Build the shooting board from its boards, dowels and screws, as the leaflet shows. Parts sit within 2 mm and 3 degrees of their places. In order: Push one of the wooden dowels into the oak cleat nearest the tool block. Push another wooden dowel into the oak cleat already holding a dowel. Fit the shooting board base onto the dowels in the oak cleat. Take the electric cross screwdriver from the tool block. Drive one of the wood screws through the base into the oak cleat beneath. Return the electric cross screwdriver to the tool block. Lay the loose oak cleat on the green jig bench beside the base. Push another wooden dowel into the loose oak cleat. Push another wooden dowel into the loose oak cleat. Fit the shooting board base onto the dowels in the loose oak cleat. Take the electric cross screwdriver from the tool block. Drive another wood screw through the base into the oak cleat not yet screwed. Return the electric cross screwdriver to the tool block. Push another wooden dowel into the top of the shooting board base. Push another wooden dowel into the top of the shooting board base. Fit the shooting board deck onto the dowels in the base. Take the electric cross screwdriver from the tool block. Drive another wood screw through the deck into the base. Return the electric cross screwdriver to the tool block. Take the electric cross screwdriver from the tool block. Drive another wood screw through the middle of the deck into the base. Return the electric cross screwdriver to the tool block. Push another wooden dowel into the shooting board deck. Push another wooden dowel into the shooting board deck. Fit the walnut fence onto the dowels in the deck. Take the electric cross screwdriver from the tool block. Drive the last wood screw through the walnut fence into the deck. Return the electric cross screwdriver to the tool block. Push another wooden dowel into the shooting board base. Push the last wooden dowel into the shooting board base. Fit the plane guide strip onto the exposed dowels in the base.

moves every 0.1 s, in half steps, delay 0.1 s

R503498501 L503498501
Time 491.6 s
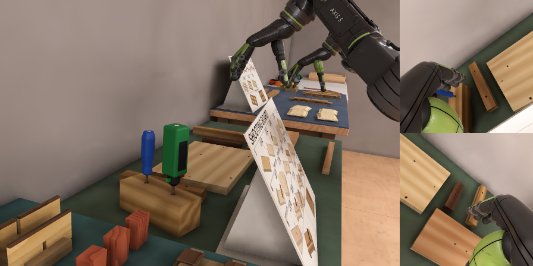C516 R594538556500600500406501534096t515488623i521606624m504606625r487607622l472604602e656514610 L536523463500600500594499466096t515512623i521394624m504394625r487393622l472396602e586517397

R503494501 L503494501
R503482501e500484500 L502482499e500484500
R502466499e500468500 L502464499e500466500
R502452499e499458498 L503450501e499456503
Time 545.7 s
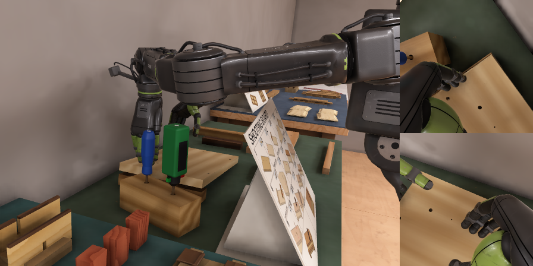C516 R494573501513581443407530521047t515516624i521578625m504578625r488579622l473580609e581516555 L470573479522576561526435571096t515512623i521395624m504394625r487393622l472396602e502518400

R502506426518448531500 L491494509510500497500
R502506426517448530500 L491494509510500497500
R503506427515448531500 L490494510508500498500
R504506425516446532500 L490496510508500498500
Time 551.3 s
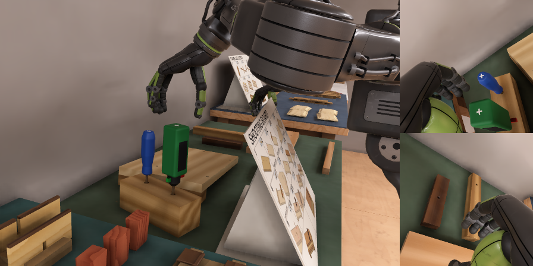C516 R564569577498600499419499558047t515515625i521578625m504578625r488579622l473580609e661506572 L490538428500600500594500465064t515493625i521414626m504414626r488412622l473411609e525502344

R529496523501510497500
R512498509501504497500
hold
hold
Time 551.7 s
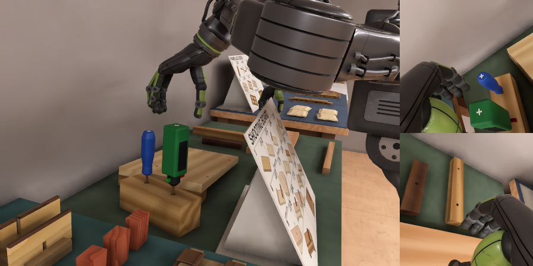C516 R571568584500600500425500566047t515515625i521578625m504578625r488579622l473580609e665505570 L490538428500600500594500465064t515493625i521414626m504414626r488412622l473411609e525502344

R502498499
L502498499500508500500
L502496503498526501500
L501496506498540501500
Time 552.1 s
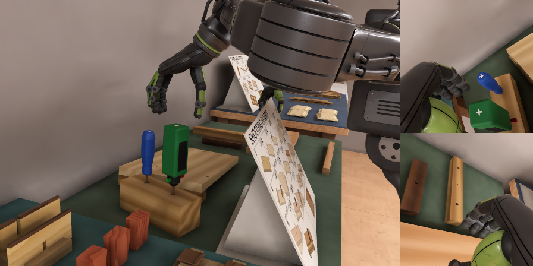C516 R571568584500600500425500566047t515515625i521578625m504578625r488579622l473580609e665505570 L490538428500600500593500463064t515493625i521414626m504414626r488412622l473411609e526502344

L500496504499540503500
L499496503501530502500
L501498502500516500500
hold
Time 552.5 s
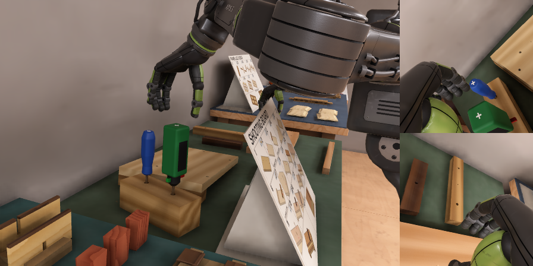C516 R571568584500600500425500566047t515515625i521578625m504578625r488579622l473580609e665505570 L490538430499600499579500438064t515493625i521414626m504414626r488412622l473411609e528502342

L502498499
hold
hold
hold
L502500499
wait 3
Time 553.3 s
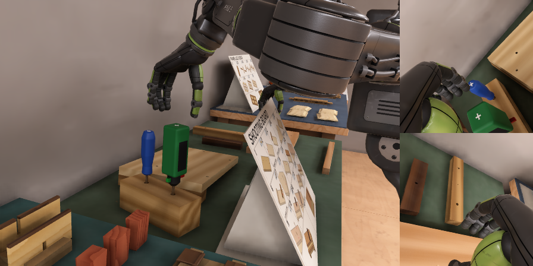C516 R571568584500600500425500566047t515515625i521578625m504578625r488579622l473580609e665505570 L490538430499600499578500438064t515493625i521414626m504414626r488412622l473411609e528502342

L503510498
L503522498
L501538497
L502552499
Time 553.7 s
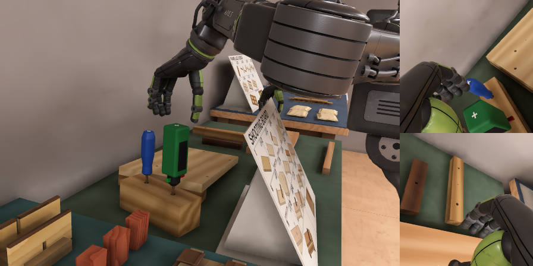C516 R571568584500600500425500566047t515515625i521578625m504578625r488579622l473580609e665505570 L490541430499600499578500438064t515493625i521414626m504414626r488412622l473411609e528503341

L503560498
L502558499
L502554499
L502546499t500496500i500504500m500505500r500505500l500504500
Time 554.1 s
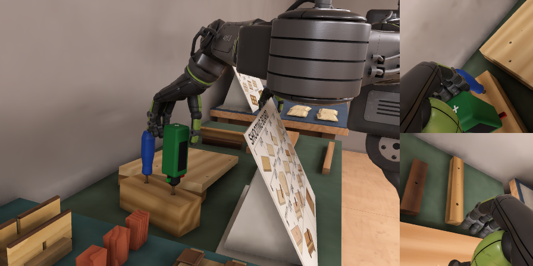C516 R571568584500600500425500566047t515515625i521578625m504578625r488579622l473580609e665505570 L490554430499600498578500438064t515493625i521414626m504414626r488412622l473411609e529505341

L502536499
L502524499i500504500m500505500r500505500l500503500e497498499
L502510499t500497500i500505500m500505500r500505500l500503500
Lt500497500i500505500m500505500r500505500l500504500
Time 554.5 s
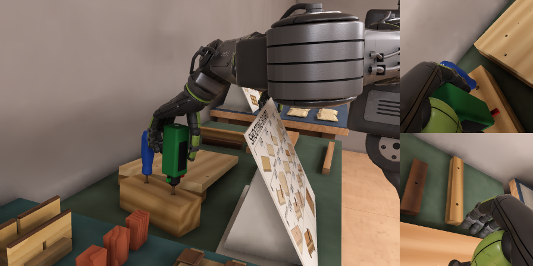C516 R571568584500600500425500566047t515515625i521578625m504578625r488579622l473580609e665505570 L490562430499600498578500438056t515489625i521418626m504419626r488418622l473416610e529506341

Lt500496500i500505500m500506500r500505500
Lt500496500i500505500m500506500r500505500l500503500
Lt500496500i500505500m500506500r500505500l500503500
Lt500496500i500506500m500506500r500505500l500503500
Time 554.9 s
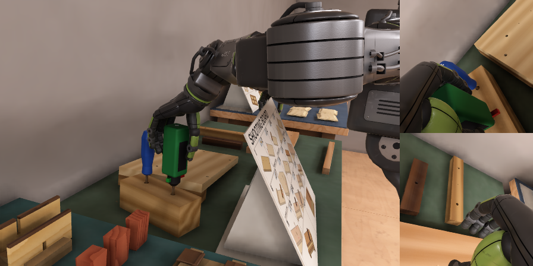C516 R571568584500600500425500566047t515515625i521578625m504578625r488579622l473580609e665505570 L490562430499600498578500438044t515485625i521425626m504427626r488424622l473421610e529506341

Lt500495500i500506500m500501500r500505500l500503500
Lt500500499i500506500r500505500l500503500
Lt500490499i500505499m500504499r500507500l500510500
Lt502470492i500514496m500510497r500504499
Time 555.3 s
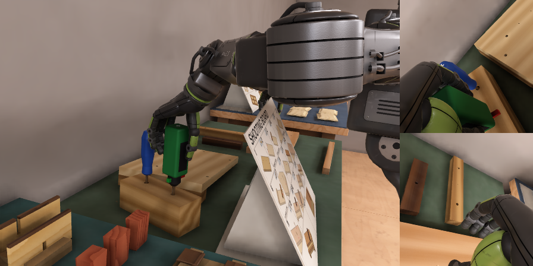C516 R571568584500600500425500566047t515515625i521578625m504578625r488579622l473580609e665505570 L490562430499600498578500438039t515484625i521430626m504429626r488431622l472427610e529506341

L503496498t504453482i499523492m500514495r500506498
L503478498t505449477i499526490m500514494r500508498
L502452499t505450477i499529489m500517494r500507498l500503500
L499414498r501507498
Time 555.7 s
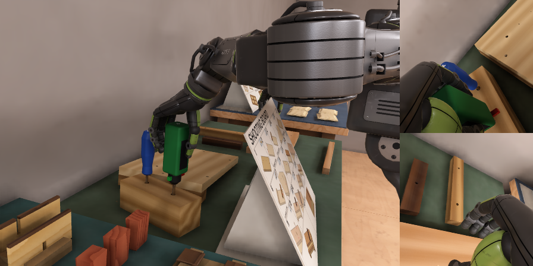C516 R571568584500600500425500566047t515515625i521578625m504578625r488579622l473580609e665505570 L490557430499600499578500438035t517480624i518429625m503430625r487432622l472433610e529505341

L505392504t503451477r501507498
L523418542500504500500t501451477i503530489
L541462582500506500500
L551490604500508500500e419498589
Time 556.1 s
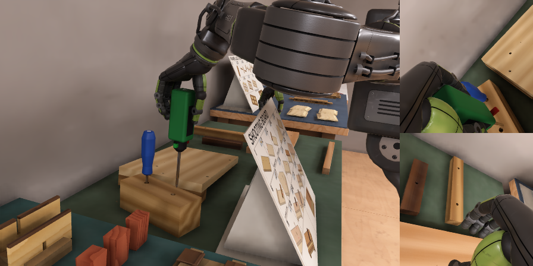C516 R571568583500600500425500566047t515515625i521578625m504578625r488579622l473580609e665505570 L495542438499600499577500436034t519480624i517429625m503431625r487433621l472435610e522503347

L554496609500508500500t499451477i503531489e421496604
L557498610500508500500e426496614
L557498610500508500500e436496623
L557498606500508500500e450496631
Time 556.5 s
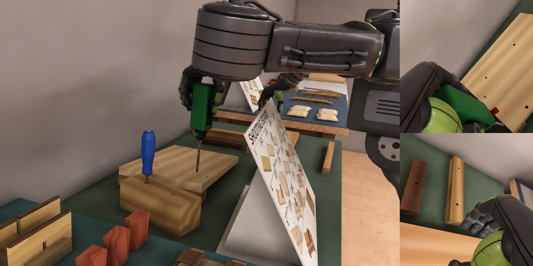C516 R571568584500600500425500566047t515515625i521578625m504578625r488579622l473580609e665505570 L506542463499600499573499432035t518480624i516429625m503431626r487433621l472435610e507502372

L557498606503508501500t498451477i504531488e463498631
L555498607503508501500e475498631
L555498607500510500500e488496635
L559498605500510500500i493524491e498498627
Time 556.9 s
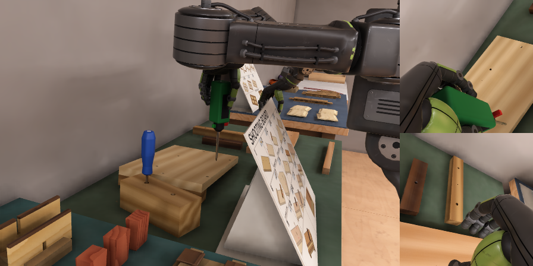C516 R571568584500600500425500566047t515515625i521578625m504578625r488579622l473580609e666504570 L517543484499600499569500428035t511482624i528434625m505430626r487431622l472435610e501502393

L564498595502510499500e508498617
L589498556502512499500t510449477e512498592
L611500514503514501500e514498570
L621502492503516501500t511449477i498525490m501518493e520498569
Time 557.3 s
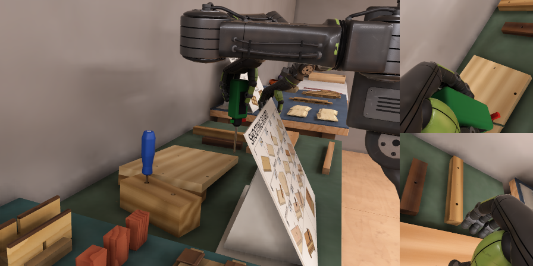C516 R571568584500600500425500566047t515515625i521578625m504578625r488579622l473580609e665504570 L533543501500600499563499422035t509481624i522432625m504430626r486430622l472435610e502501418

L622500489502516499500e522498572
L614498491499516498500e529494576
L596500495500512500500
L563512494500508500500
